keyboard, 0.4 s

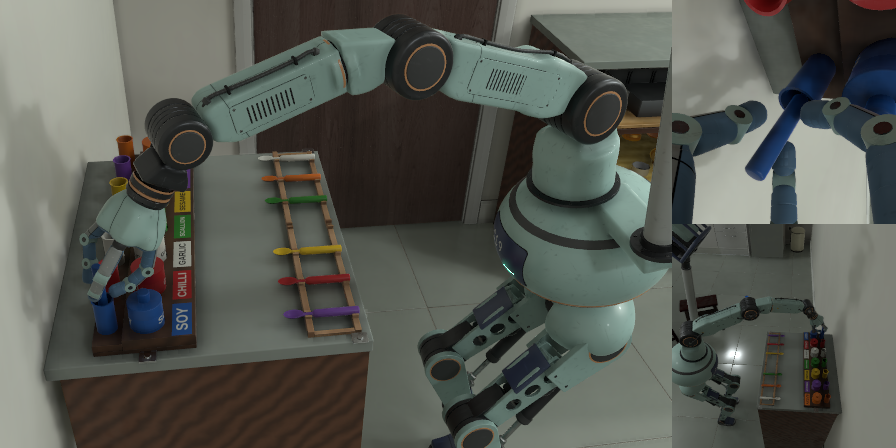R -305 671 795, -47 86 -21, 76 27 -59, 28, tips 0 -22 146, 19 11 146, -19 11 147. Base. Camera 776, 2 57 82, 100 -4 0

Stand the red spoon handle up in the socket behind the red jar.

> d4 r35 w2 k4 e5 l1 x1
